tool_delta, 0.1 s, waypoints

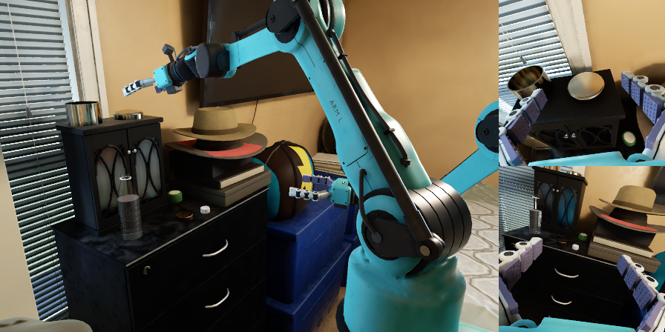R 140 347 960, -90 0 43, 43 0 90, 116. L -337 81 1084, -80 34 49, 52 0 85, 116. Camera 498, 0 29 96, 100 0 0

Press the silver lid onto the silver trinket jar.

R500500501 L485500558
